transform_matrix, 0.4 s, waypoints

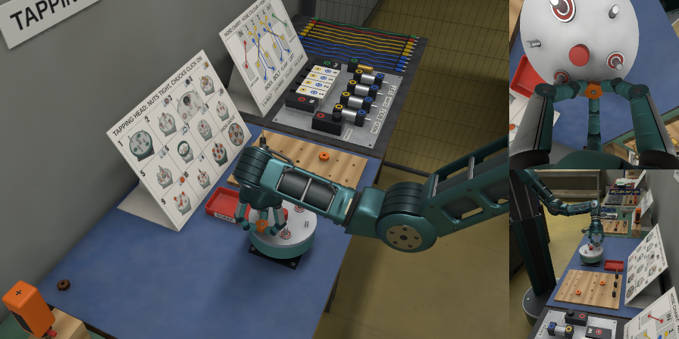R 453 299 95, 0 1 -100, -84 54 0, 23, tips 0 -21 150, 17 10 150, -16 9 150. Base. Camera -139 527 846, 69 -25 -68, -34 -94 -1
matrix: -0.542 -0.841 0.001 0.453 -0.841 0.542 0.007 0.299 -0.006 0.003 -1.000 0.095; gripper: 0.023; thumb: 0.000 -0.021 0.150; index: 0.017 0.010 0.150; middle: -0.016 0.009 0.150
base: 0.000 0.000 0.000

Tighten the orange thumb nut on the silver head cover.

matrix: -0.990 -0.140 0.001 0.453 -0.140 0.990 0.002 0.298 -0.002 0.001 -1.000 0.096; gripper: 0.008; thumb: 0.000 -0.004 0.142; index: -0.008 -0.004 0.134; middle: 0.008 -0.004 0.135
